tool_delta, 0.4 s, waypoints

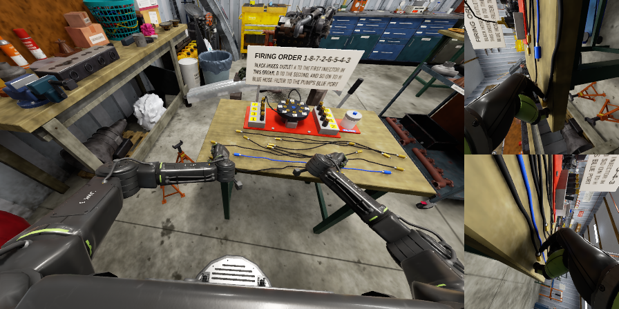R 460 557 377, 74 64 -21, 30 -4 95, 14, tips 14 26 124, 15 68 125, 6 43 74, -10 41 66, -22 39 59. L -92 557 456, -66 64 40, -50 3 -87, 14, tips 14 -27 124, 15 -67 126, 6 -43 75, -9 -40 66, -21 -39 60. Base. Head 3 49. Camera 569, 0 76 65, 100 0 0

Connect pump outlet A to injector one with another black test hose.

R501500501500500500494t501504500i500496500m500500500r500500500l500500500 L501500502500500500493t501496500i500506500m500500500r500500499l500500500 B500500500 E499500
